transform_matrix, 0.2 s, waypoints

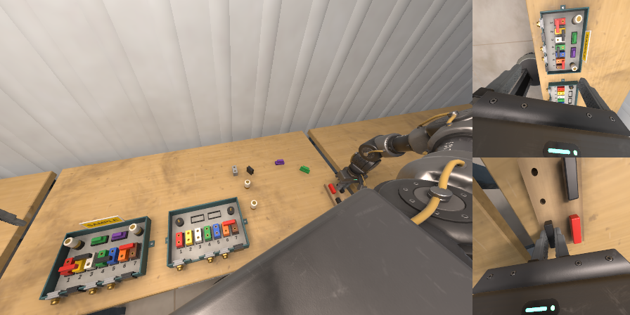R 251 -704 34, 0 0 -100, 40 91 0, 14. L 430 370 373, 0 0 -100, 84 -54 0, 110. Base. Head -28 49. Camera 119 -37 757, 58 -31 -75, -48 -88 0
right matrix: -0.914 0.405 0.002 0.251 0.405 0.914 0.003 -0.704 -0.001 0.003 -1.000 0.034; gripper: 0.014
left matrix: 0.540 0.841 0.000 0.430 0.841 -0.540 0.000 0.370 0.000 0.000 -1.000 0.373; gripper: 0.110
base: 0.000 0.000 0.000
head: -0.497 0.851

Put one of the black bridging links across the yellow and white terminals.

right matrix: -0.914 0.405 0.003 0.250 0.405 0.914 0.002 -0.704 -0.002 0.003 -1.000 0.050; gripper: 0.000
left matrix: 0.548 0.837 0.000 0.430 0.837 -0.548 0.005 0.370 0.004 -0.003 -1.000 0.374
base: 0.000 0.000 0.001
head: -0.493 0.852
